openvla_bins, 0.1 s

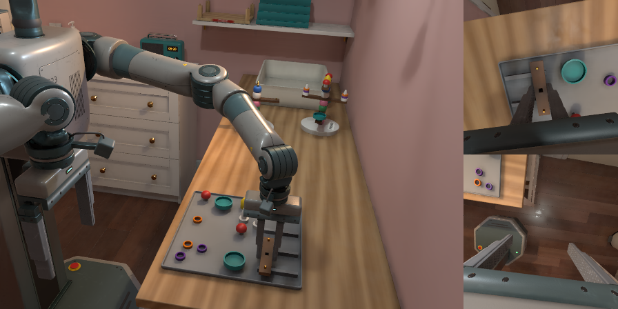R -287 155 684, -5 88 47, -16 46 -88, 128. L 88 245 966, -5 88 47, -99 -12 12, 28. Base. Camera 698, 5 -88 -47

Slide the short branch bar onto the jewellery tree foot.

128 128 128 128 128 128 255 129 114 138 127 127 127 25 128 128 128
